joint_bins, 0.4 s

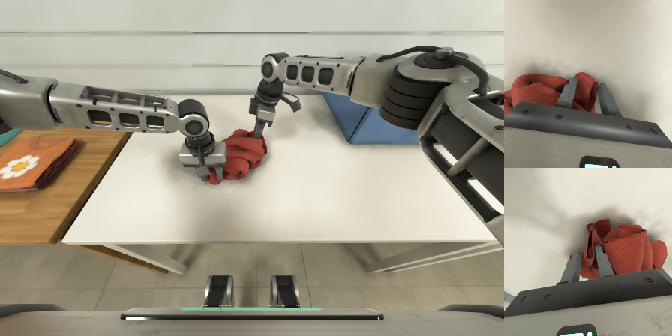R joints 90 7 -104 52 108 -71 -49, 567 -18 839, 0 21 -98, -100 0 0, 28. L joints 92 34 -112 105 87 -70 71, 413 123 797, 0 0 -100, 0 100 0, 40. Torso joints 348. Base. Head 0 52. Camera 115 0 1215, 62 0 -78, 0 -100 0

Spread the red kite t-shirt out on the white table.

128 128 128 127 128 128 127 48 128 129 128 130 127 129 128 74 128 128 128 128 128 128
